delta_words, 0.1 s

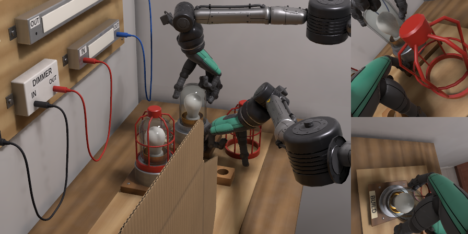R 43 584 1297, -27 95 -16, 82 31 47, 88, tips 15 -5 124, 23 98 125, 7 98 125, -10 40 64, -22 40 57. L 119 700 1200, -7 100 4, 83 8 -56, 96, tips 15 12 123, 23 -106 124, 6 -106 126, -10 -41 67, -21 -39 60. Base. Camera 736, 0 45 90, 100 1 0

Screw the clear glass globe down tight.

R away 3 ccw 22 open 1t500500500i500500500m500500500r500500502l500500501 L down 8 near 2 tipnear 1 tipright 2t500500500i499500500m500508502r500500500l501500500 B500500500
